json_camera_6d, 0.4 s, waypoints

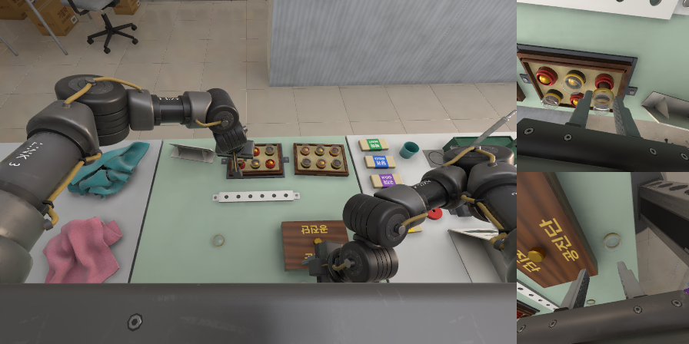R 125 258 591, -35 48 81, -5 85 -52, 46. L -66 -50 802, 3 21 98, -99 -9 5, 34. Base. Head 0 58. Camera 722, 0 -53 -85
{"right": {"position": [0.125, 0.258, 0.591], "rotation": [0.936, 0.221, 0.273, -0.048, 0.850, -0.525], "gripper": 0.046}, "left": {"position": [-0.066, -0.050, 0.802], "rotation": [-0.094, 0.975, -0.203, -0.995, -0.085, 0.053], "gripper": 0.034}, "base": [0.000, 0.000, 0.000], "head": [-0.001, 1.012]}

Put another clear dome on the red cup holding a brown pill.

{"right": {"position": [0.131, 0.296, 0.606], "rotation": [0.937, 0.182, 0.297, 0.002, 0.851, -0.525], "gripper": 0.046}, "left": {"position": [-0.066, -0.049, 0.801], "rotation": [-0.095, 0.975, -0.203, -0.995, -0.086, 0.053], "gripper": 0.032}, "base": [0.000, 0.000, 0.001], "head": [-0.004, 1.011]}
